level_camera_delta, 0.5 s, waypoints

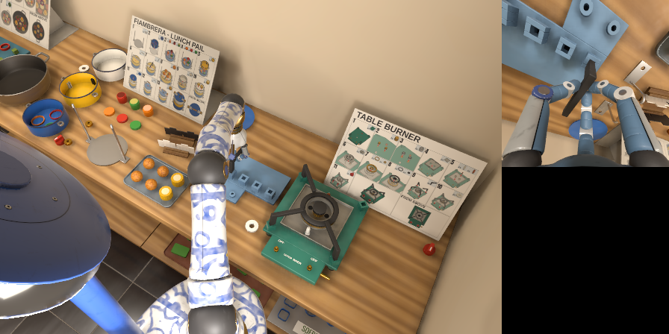R -51 1125 851, -1 100 0, -85 -1 52, 11, tips 0 -17 146, 10 7 145, -8 7 146. Base. Camera 2079, 1 81 58, 100 -1 0

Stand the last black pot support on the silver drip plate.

R500482500500500500496t500522488i480485485m521484482 B500500500
